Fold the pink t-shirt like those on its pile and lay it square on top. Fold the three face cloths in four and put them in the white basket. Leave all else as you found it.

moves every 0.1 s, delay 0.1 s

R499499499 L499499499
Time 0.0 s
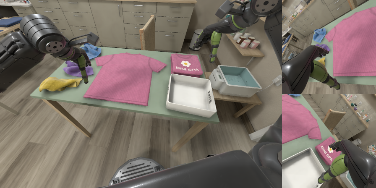C550 R563560352500600500478500598096t515488623i521606624m504606625r487607622l472604602e614557288 L437576342500600500522500402096t515512623i521394624m504394625r487393622l472396602e384555276 E487551

B502503497
B509509489
R498498499 B518518478
B527527468
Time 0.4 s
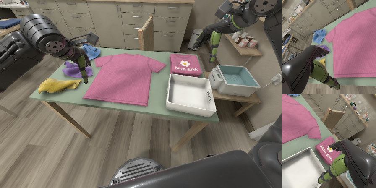C550 R562560353499600500478499598096t515488623i521606624m504606625r487607622l472604602e613557289 L437575343500600500522501402096t515512623i521394624m504394625r487393622l472396602e383556276 E487551

B535534460
B540539453
B544542448
B545544446
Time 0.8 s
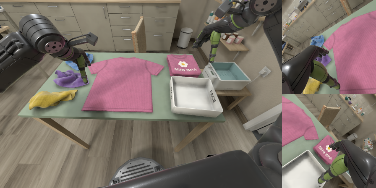C550 R562559352500600500478500598096t515488623i521606624m504606625r487607622l472604602e615557289 L437576342500600500522500402096t515512623i521394624m504394625r487393622l472396602e385556272 E487551

B545543447
B542540451
B537536456
B530530463
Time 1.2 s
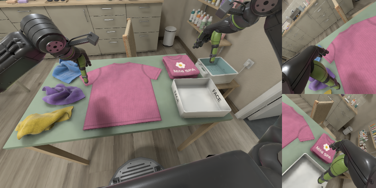C550 R563560352500600500478500598096t515488623i521606624m504606625r487607622l472604602e616557288 L437576342500600500522500402096t515512623i521394624m504394625r487393622l472396602e386555273 E487551

B523523472
B515515482
hold
hold
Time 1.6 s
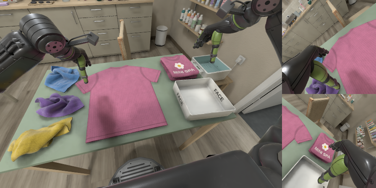C550 R563559352500600500478500598096t515488623i521606624m504606625r487607622l472604602e615557287 L438576342500600500522500402096t515512623i521394624m504394625r487393622l472396602e385555276 E487551

hold
hold
hold
hold
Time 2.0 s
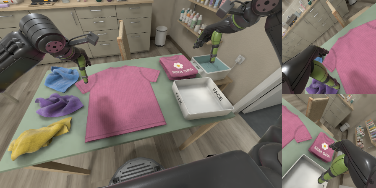C550 R563560352499600500478500598096t515488623i521606624m504606625r487607622l472604602e613557288 L437575342500600500522500402096t515512623i521394624m504394625r487393622l472396602e383555277 E487551

hold
hold
hold
R499497499 L499497499
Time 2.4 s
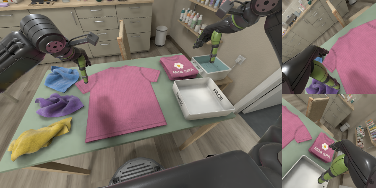C550 R563560352500600500478500598096t515488623i521606624m504606625r487607622l472604602e614557288 L437576342500600500522500402096t515512623i521394624m504394625r487393622l472396602e384555276 E487551

R499491499e499493501 L499492499e500493500
R499484499e500484500 L499484499e500484500
R499477499e499479501 L499477499e501479501
R499472498e498478503 L499473499e501477501
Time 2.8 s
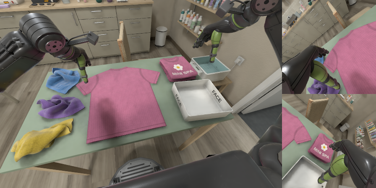C550 R563559352500600500478500598096t515488623i521606624m504606625r487607622l472604602e614558288 L437575342500600500522500402096t515512623i521394624m504394625r487393622l472396602e384556276 E487551

R499473498e498477502 L500473499e501476501
R500476499e500477500 L500476498e500477500
R500476499e500477500 L499478498e500478500
R499476499e500478501 L499478499e501479500
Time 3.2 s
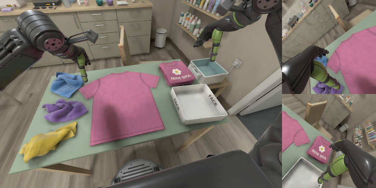C550 R563558352500600500478500598096t515488623i521606624m504606625r487607622l472604602e613558289 L437574342500600500522500402096t515512623i521394624m504394625r487393622l472396602e384556277 E487551

R499478498e500479501 L499478499e501480500
R499481498e500482500 L499480499e500481500
R499486499e502483498 L499487498e500484498
R499493499e503489496 L499494498e500491499
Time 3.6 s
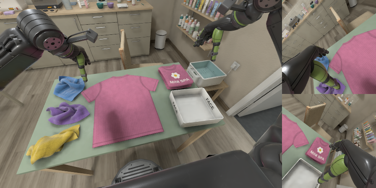C550 R563558352500600500478500598096t515488623i521606624m504606625r487607622l472604602e613557289 L437574342500600500522500402096t515512623i521394624m504394625r487393622l472396602e384555277 E487551

Re500497500
Re499502501 Le500501501
hold
hold
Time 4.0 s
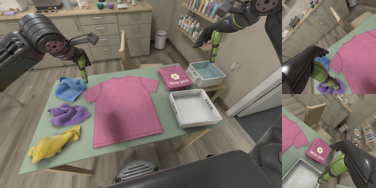C550 R563559352500600500478500598096t515488623i521606624m504606625r487607622l472604602e614556288 L437575342500600500522500402096t515512623i521394624m504394625r487393622l472396602e384555276 E487551

L499499499 E503500
E518502
E540504
E553505
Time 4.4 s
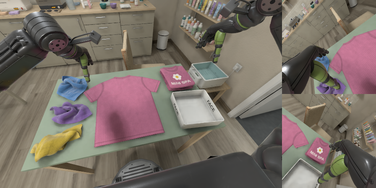C550 R567559350500600500482500598096t515488623i521606624m504606625r487607622l472604602e616556283 L441575344500600500518500402096t515512623i521394624m504394625r487393622l472396602e386555280 E489551

E546504
hold
hold
hold
